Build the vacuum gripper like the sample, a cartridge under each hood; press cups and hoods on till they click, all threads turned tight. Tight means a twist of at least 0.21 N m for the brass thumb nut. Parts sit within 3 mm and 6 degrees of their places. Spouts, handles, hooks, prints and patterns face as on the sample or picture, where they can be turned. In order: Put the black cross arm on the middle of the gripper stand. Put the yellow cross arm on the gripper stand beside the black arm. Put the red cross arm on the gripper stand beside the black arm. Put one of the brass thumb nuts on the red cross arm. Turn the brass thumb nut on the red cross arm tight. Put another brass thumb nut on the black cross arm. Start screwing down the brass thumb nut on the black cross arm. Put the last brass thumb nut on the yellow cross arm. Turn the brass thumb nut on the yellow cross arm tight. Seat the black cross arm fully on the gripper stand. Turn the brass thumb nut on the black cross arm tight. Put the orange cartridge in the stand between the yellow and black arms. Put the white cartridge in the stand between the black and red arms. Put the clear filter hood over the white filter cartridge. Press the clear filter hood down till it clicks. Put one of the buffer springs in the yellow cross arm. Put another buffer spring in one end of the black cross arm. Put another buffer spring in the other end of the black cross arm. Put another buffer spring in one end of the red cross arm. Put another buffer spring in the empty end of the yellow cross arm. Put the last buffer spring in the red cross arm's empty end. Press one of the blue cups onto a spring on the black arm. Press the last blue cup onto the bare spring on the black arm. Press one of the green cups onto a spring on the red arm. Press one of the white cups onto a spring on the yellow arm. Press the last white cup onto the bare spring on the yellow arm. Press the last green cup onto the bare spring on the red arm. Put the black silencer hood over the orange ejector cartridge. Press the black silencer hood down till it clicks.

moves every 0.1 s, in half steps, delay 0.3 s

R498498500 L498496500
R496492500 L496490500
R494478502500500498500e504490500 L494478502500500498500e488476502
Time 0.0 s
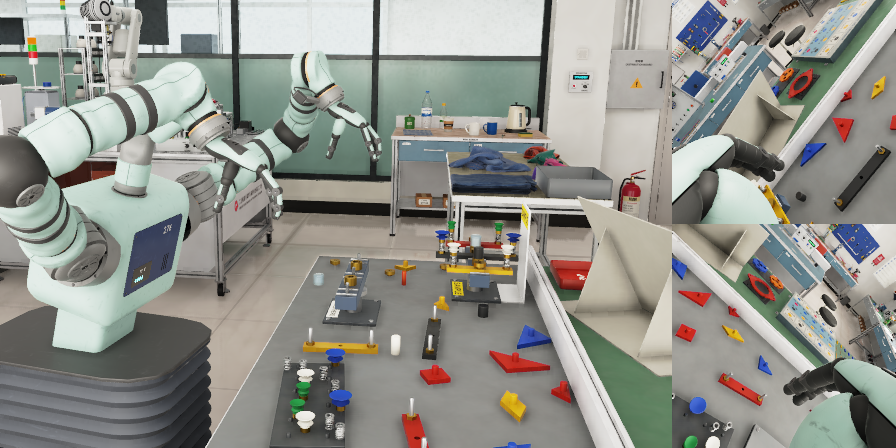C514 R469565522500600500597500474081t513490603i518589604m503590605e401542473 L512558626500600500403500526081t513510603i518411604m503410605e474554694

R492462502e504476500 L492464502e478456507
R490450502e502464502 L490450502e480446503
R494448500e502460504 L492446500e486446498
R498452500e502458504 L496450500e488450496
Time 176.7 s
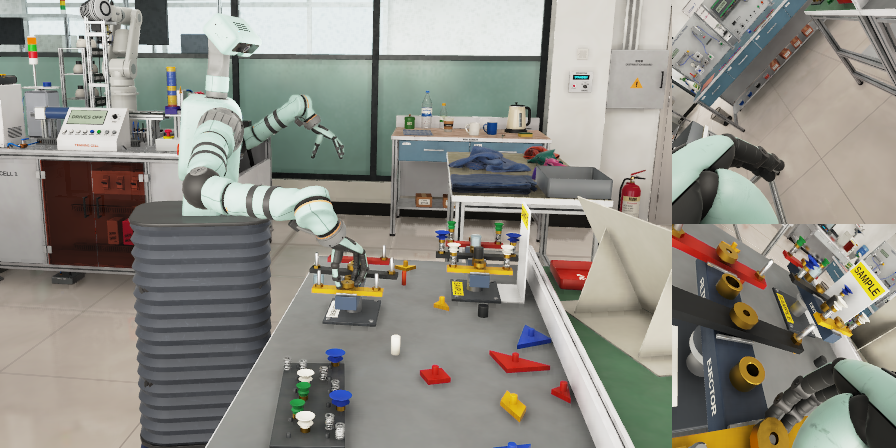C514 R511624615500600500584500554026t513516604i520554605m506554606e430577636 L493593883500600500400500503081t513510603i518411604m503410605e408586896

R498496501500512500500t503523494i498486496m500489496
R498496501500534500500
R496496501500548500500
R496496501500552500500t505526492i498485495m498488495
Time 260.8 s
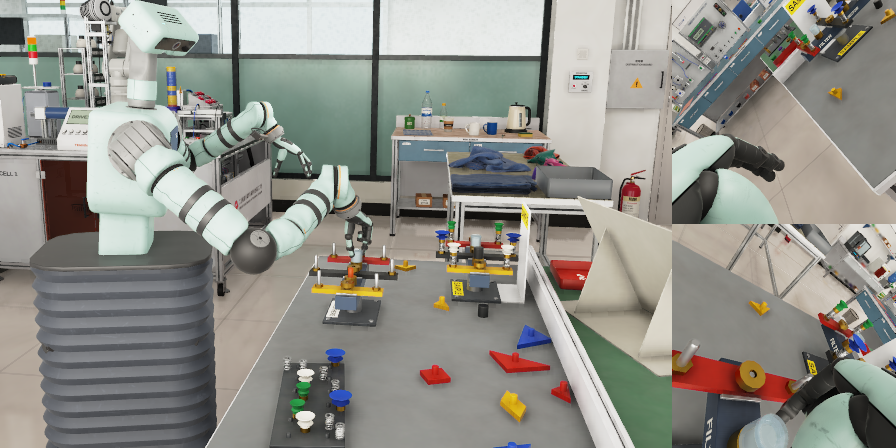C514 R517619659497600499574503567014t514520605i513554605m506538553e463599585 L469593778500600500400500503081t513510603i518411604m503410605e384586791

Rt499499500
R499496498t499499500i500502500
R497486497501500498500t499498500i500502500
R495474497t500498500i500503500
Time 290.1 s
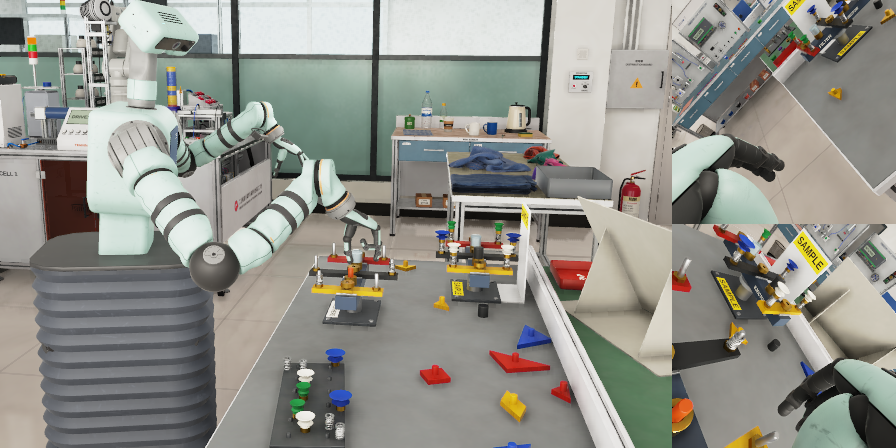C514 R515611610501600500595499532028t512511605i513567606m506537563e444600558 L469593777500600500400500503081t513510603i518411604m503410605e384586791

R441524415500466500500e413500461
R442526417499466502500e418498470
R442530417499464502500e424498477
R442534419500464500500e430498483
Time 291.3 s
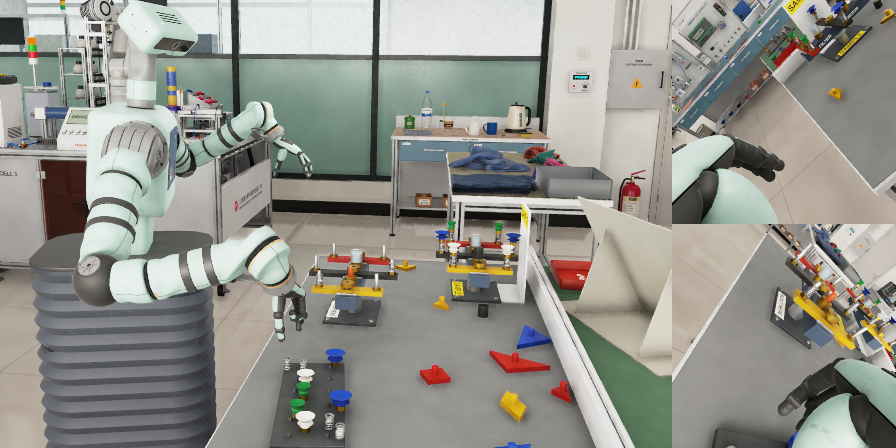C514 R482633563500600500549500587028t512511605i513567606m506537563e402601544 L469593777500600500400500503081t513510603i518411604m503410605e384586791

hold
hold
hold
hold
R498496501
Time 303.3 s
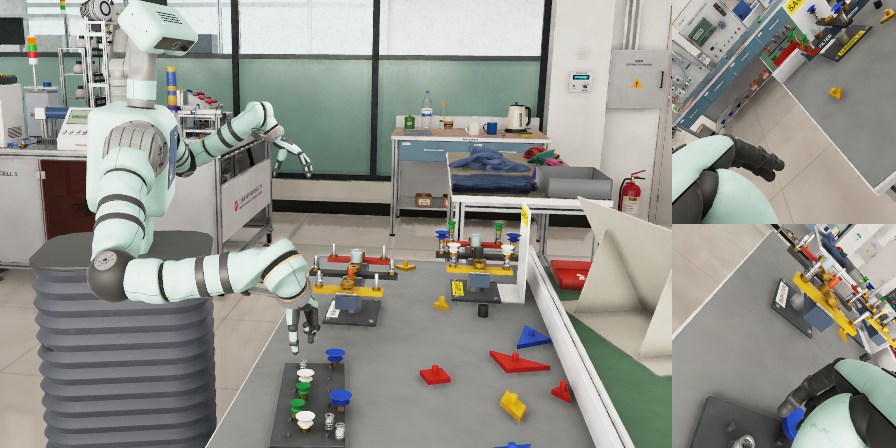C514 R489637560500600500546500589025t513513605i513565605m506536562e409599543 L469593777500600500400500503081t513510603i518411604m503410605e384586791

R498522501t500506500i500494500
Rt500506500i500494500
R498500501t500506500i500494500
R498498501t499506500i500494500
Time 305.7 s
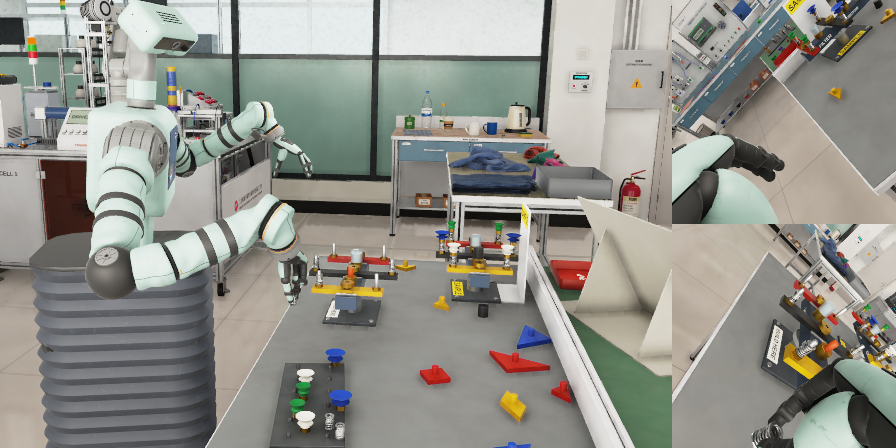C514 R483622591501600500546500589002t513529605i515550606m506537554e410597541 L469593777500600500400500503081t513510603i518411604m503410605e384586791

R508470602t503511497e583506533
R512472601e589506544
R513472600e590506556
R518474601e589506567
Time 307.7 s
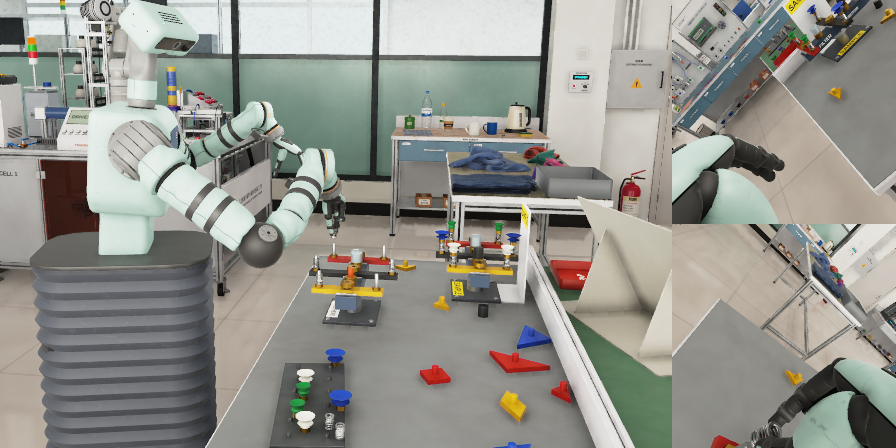C514 R502610676502600503546496589003t514528605i515550606m506538553e466598592 L469593778500600500400500503081t513510603i518411604m503410605e384586791

R501506498499500502500
R499506498
R499506498
R499508498
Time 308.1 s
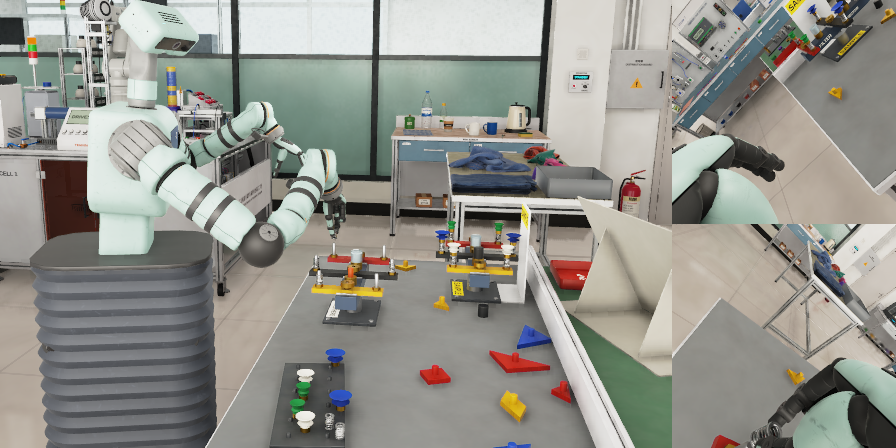C514 R503611676500600502546498589003t514528605i515550606m506538553e466598593 L469593778500600500400500503081t513510603i518411604m503410605e384586791

R498508499
R498506499
R499506498
R499508498
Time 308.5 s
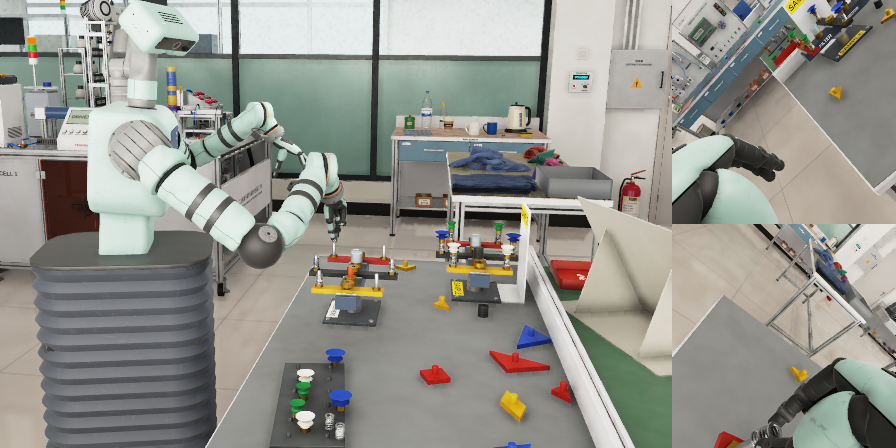C514 R503614676500600502546499589003t514528605i515550606m506538553e465599593 L469593778500600500400500503081t513510603i518411604m503410605e384586791

R498508499
R498508499
R499508498
R499508498
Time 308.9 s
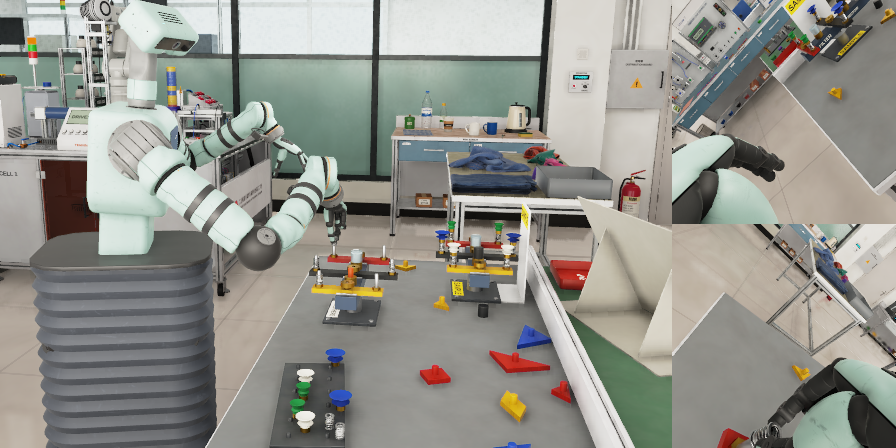C514 R503616676500600502546499589003t514528605i515549606m506538553e464600593 L469593778500600500400500503081t513510603i518411604m503410605e384586791

R498508499
R498508499
R499508498
R499508498
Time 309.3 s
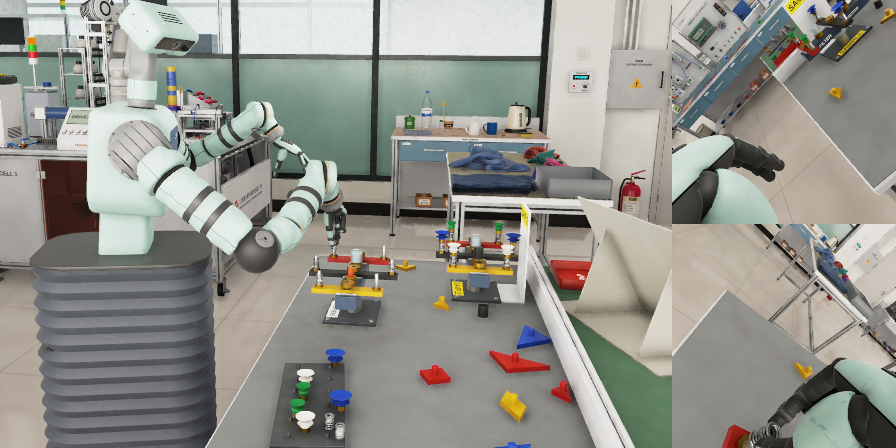C514 R503618676500600502546498589003t515528605i515549606m506538553e463601592 L469593778500600500400500503081t513510603i518411604m503410605e384586791

R498506499
R498504499
hold
R499498498
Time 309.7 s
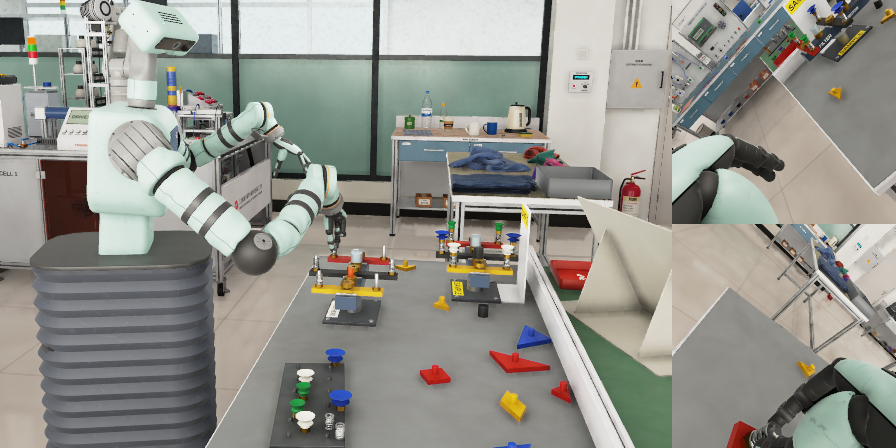C514 R503620676500600502546498589003t515528605i515549606m506538553e462602592 L469593778500600500400500503081t513510603i518411604m503410605e384586791

hold
hold
Rt500510497i500491497
Rt500503499i500497499
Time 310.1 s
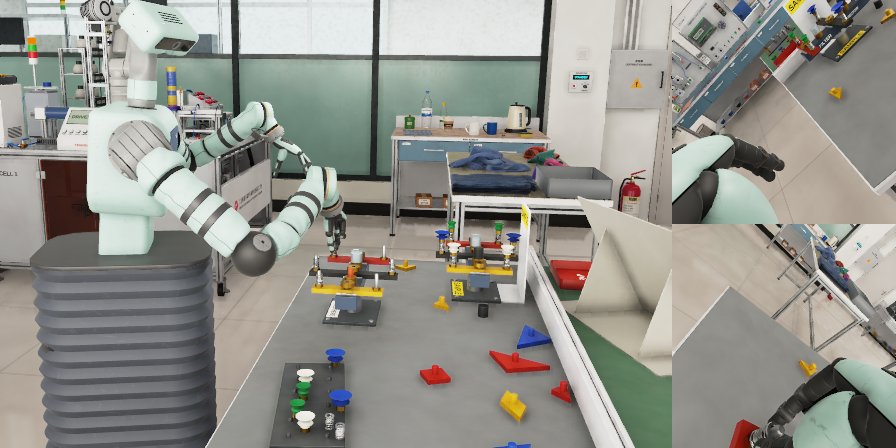C514 R503621676500600502546498589003t515528605i515549606m506538553e462602592 L469593778500600500400500503081t513510603i518411604m503410605e384586791

Rt500499500i500501500
Rt500499500i501502500
Rt500498500i500502500
Rt500498500i500502500
Rt500495500i500505500m500500501
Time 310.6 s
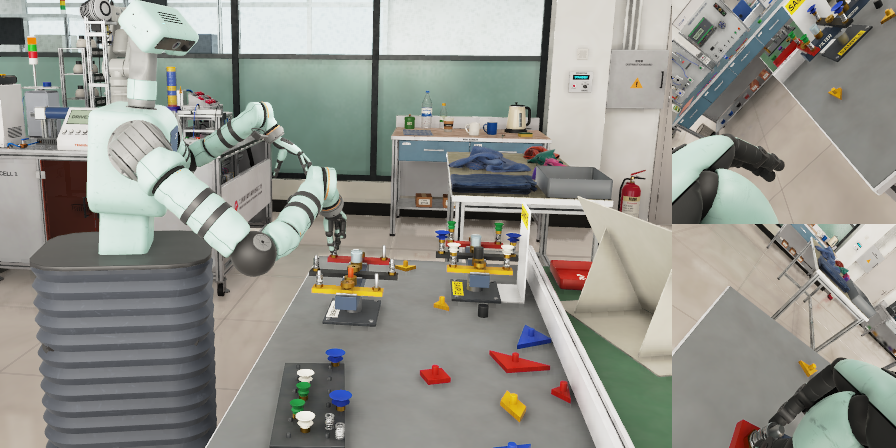C514 R503621676500600502546498589005t515526605i514550606m506538553e462602592 L469593778500600500400500503081t513510603i518411604m503410605e384586791

Rt499491499i499510500m500499505
Rt499487499i499515500m500500505
Rm500500505
Rt499494500m500500505
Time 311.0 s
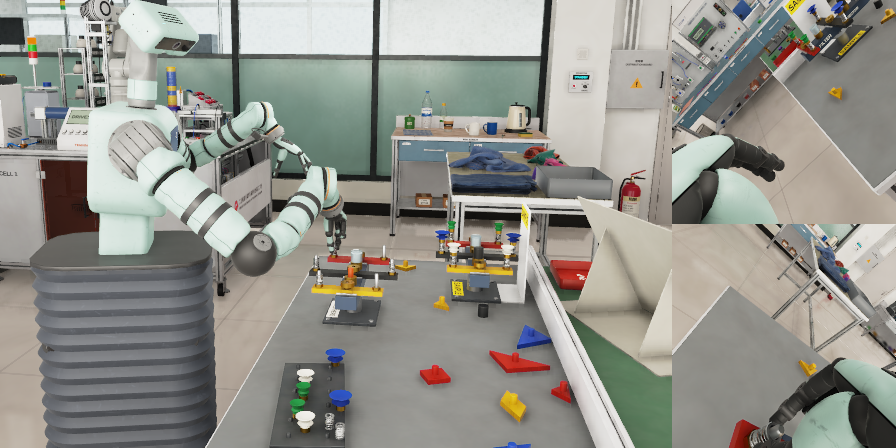C514 R503621676500600502546498589010t514523605i514554606m506538553e462602592 L469593778500600500400500503081t513510603i518411604m503410605e384586791

hold
Ri499500500m500499503
hold
hold
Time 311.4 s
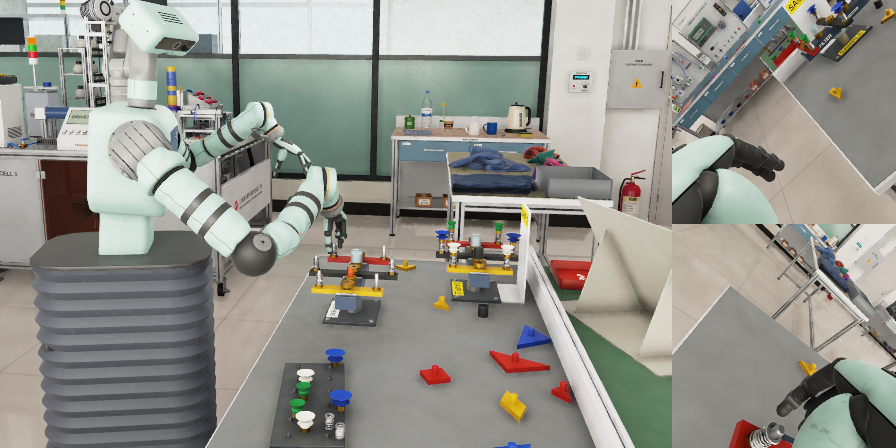C514 R503621676500600502546498589027t513512604i513567606m506537559e462602592 L469593778500600500400500503081t513510603i518411604m503410605e384586791

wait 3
R498494499
R498478499e506494507
R498458492500502500500e513486502
R500450465498510501500e512480478
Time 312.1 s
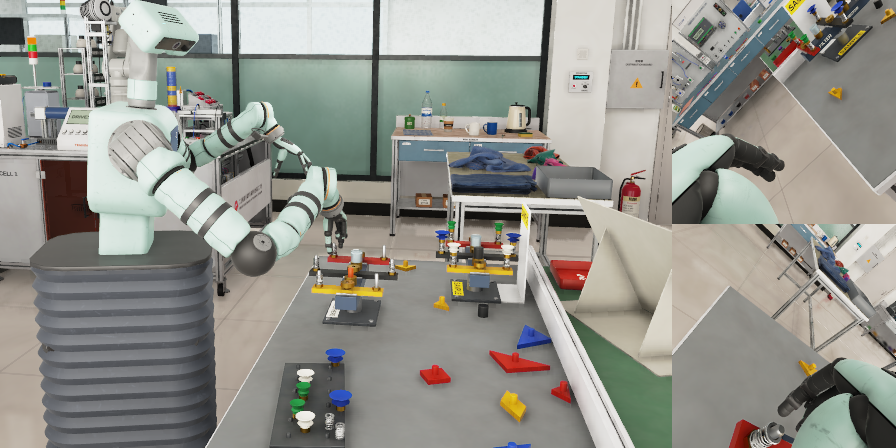C514 R503621676500600502546498589027t513512605i512567606m506536562e462602592 L469593778500600500400500503081t513510603i518411604m503410605e384586791

R500450431500518500500e503480449
R500464408500522500500e487486429
R499482394500522500500e474492420
R500492389500524500500e465496419
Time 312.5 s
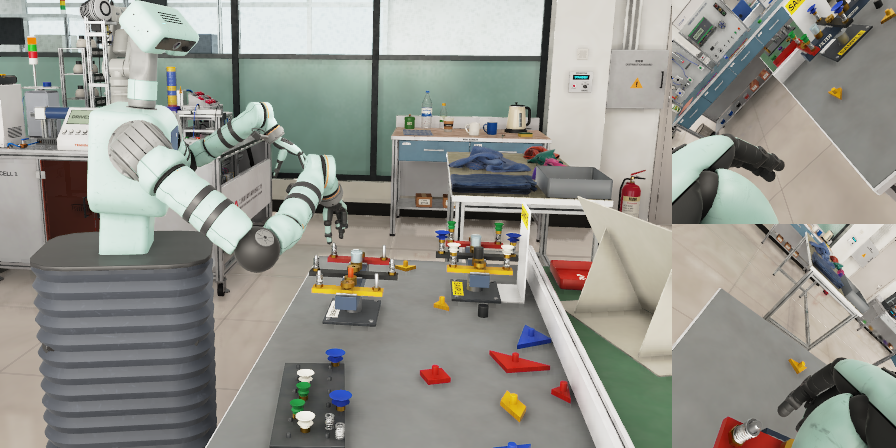C514 R503611668500600501552499585027t513512605i512567606m506536562e464599587 L469593778500600500400500503081t513510603i518411604m503410605e384586791

R502498389499524502500e457494421
R503500391499524502500e452492425
R501502391498524501500e447490428
R501504391498524501500e444490431
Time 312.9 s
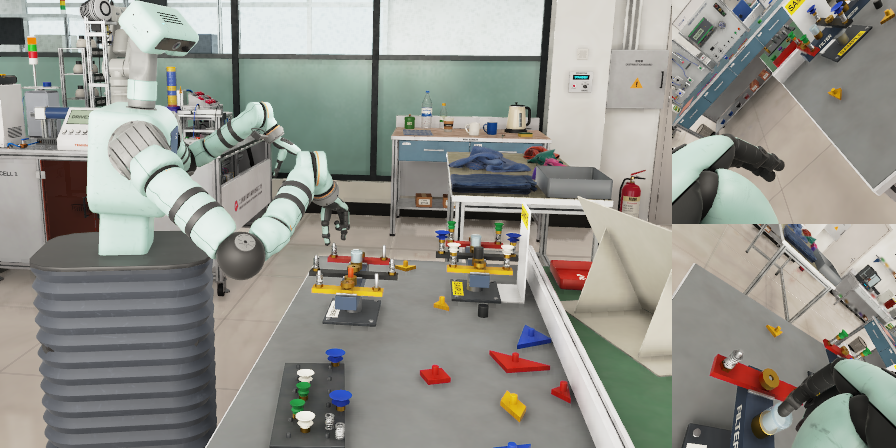C514 R503609645500600502567499574027t513512605i512567606m506536562e456597569 L469593777500600500400500503081t513510603i518411604m503410605e384586791

R501506391498524501500e439490437
R501506391498524501500e437490444
R501506391498524501500e437488450
R501508391500524500500e437490456
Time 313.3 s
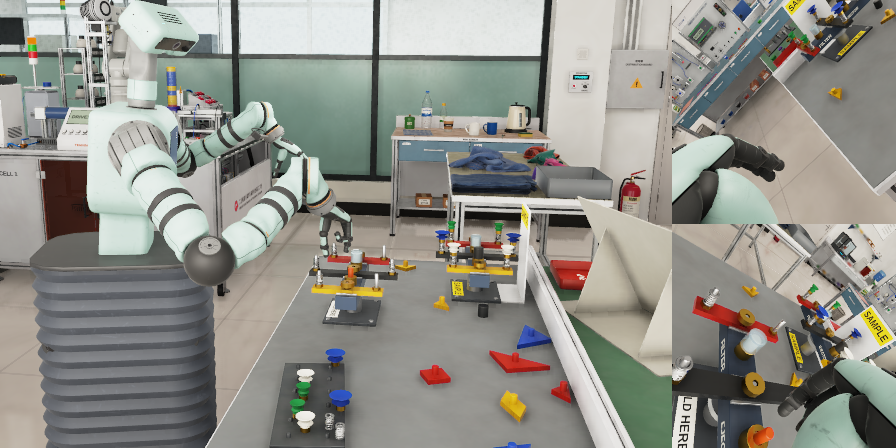C514 R504610624500600501578499563027t513512605i512567606m506536562e447596557 L469593778500600500400500503081t513510603i518411604m503410605e384586791

R501510391500524500500e439492464
R501510393498524501500e443492471
R501512393498524501500e447492476
R499512394498526501500e451496481
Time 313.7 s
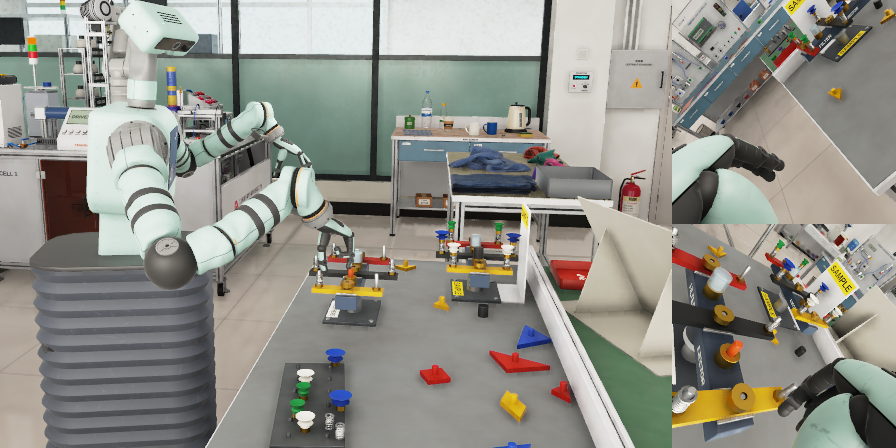C514 R504612598500600502589499546027t513512605i512567606m506536562e429593544 L469593777500600500400500503081t513510603i518411604m503410605e384586791

R499512394498526501500e457498488
R501514391498524501500e462500491
R501514393498524499500e467502495
R502516395498524499500e474502497
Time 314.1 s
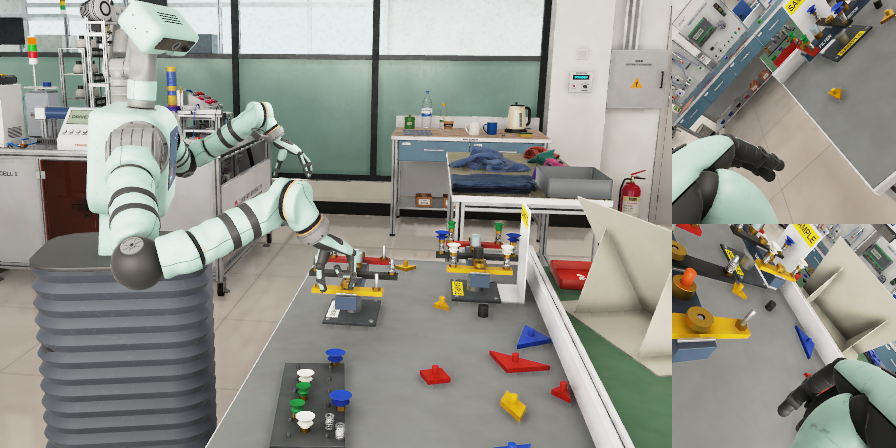C514 R505615574500600501596500528027t513512605i512567606m506536562e418592539 L469593777500600500400500503081t513510603i518411604m503410605e384586791

R501516393498524501500e480502498
R499520394498524501500e487504500
R500520396498526501500e494504502
R500520396498526501500
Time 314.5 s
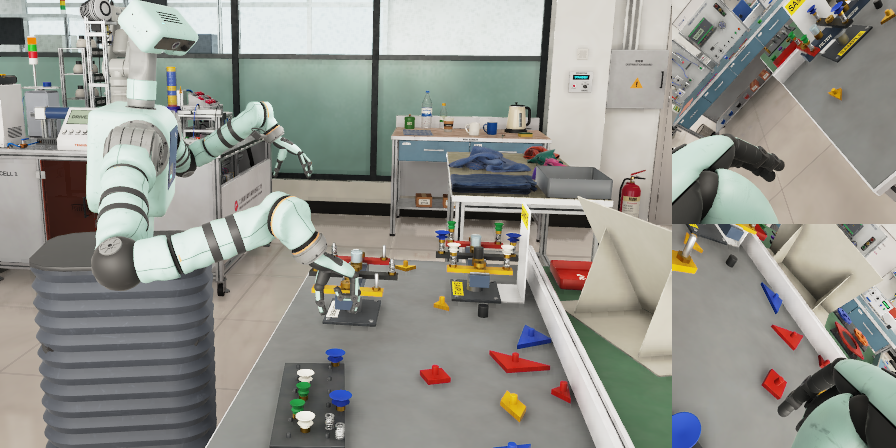C514 R505619550500600501599500511027t513512605i512567606m506536562e412592538 L469593777500600500400500503081t513510603i518411604m503410605e384586791

R500522396500524500500
R502526395498524499500
R502528397498524499500
R500532402498524501500
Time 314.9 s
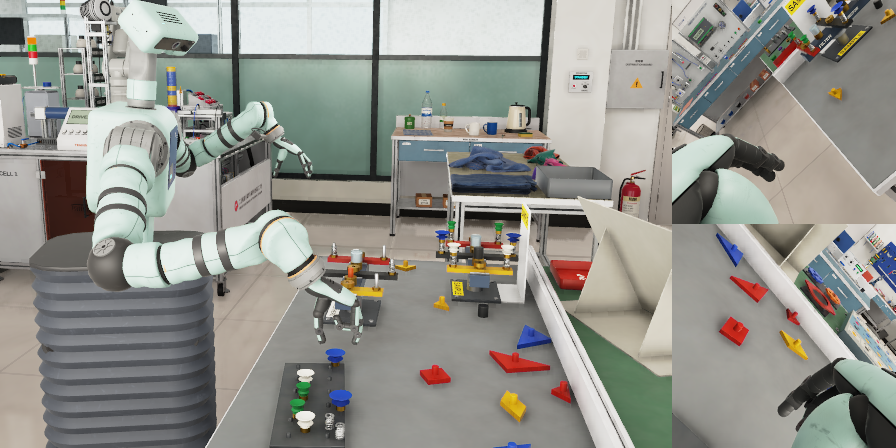C514 R505624527500600501600500492027t513512605i512567606m506536562e411592538 L469593777500600500400500503081t513510603i518411604m503410605e384586791

R501536412498522501500
R501534439498518499500
R499528469498512499500
R498516488
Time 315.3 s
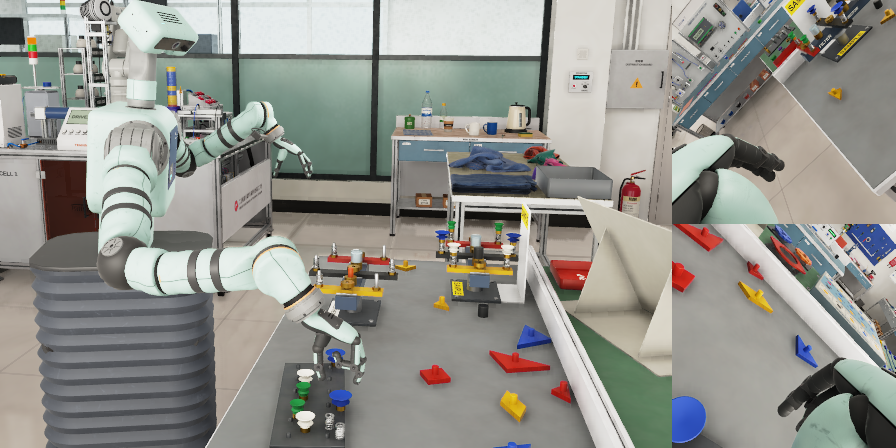C514 R506631506500600501597500475027t513512605i512567606m506536562e417592539 L469593777500600500400500503081t513510603i518411604m503410605e384586791

hold
hold
hold
hold
